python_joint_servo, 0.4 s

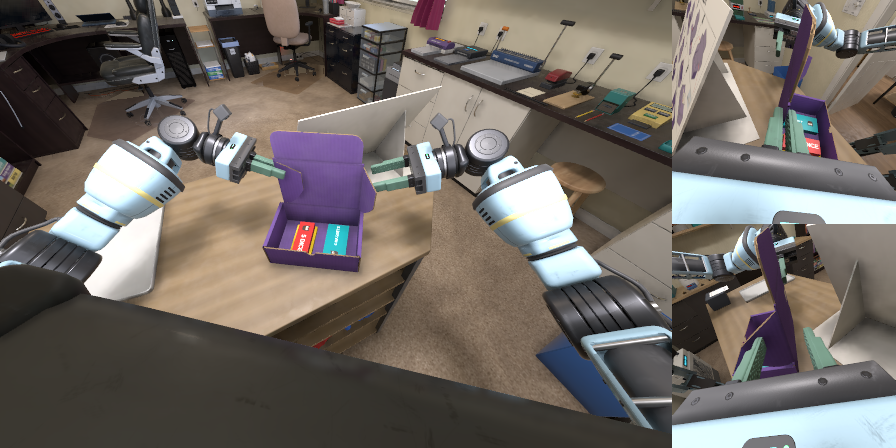R joints 78 17 -42 70 110 -75 -63, 567 8 179, -14 93 -33, 99 14 -2, 53. L joints 66 49 -34 86 124 -73 -67, 544 228 178, 10 -94 -34, -99 -11 0, 6. Torso joints 453. Base. Head 12 51. Camera 160 16 502, 62 13 -78, 21 -98 0
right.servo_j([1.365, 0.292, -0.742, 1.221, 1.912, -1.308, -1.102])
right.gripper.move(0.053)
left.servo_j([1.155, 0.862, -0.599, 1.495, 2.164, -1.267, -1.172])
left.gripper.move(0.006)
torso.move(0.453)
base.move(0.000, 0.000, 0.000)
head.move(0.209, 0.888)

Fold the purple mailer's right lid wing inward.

right.servo_j([1.356, 0.292, -0.741, 1.242, 1.902, -1.294, -1.091])
right.gripper.move(0.054)
left.servo_j([1.147, 0.867, -0.598, 1.508, 2.157, -1.244, -1.159])
left.gripper.move(0.000)
